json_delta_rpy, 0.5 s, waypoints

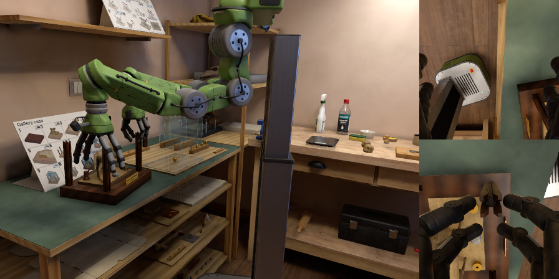R 474 -2 1018, -3 -17 -99, -99 17 0, 28, tips 18 -21 145, 18 23 146, -18 16 146, -18 -16 146. L 440 450 1045, 0 0 -100, 92 -39 0, 126, tips 18 74 147, 18 -74 147, -18 -74 147, -18 74 147. Base. Camera 20 1378 1356, 10 -97 -23, -99 -11 4

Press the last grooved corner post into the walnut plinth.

{"right": {"position": {"x": -1.2, "y": -1.5, "z": 17.7}, "rotation": {"roll": 0.1, "pitch": 0.5, "yaw": 0.0}, "grip": 0.23, "thumb": {"thumb_x": 0.0, "thumb_y": -2.4, "thumb_z": 0.9}, "index": {"index_x": 0.0, "index_y": -0.5, "index_z": 0.0}, "middle": {"middle_x": 0.0, "middle_y": 7.4, "middle_z": 0.3}, "ring": {"ring_x": 0.0, "ring_y": -7.4, "ring_z": 0.2}}, "left": {"position": {"x": -0.1, "y": 0.0, "z": 0.0}}}
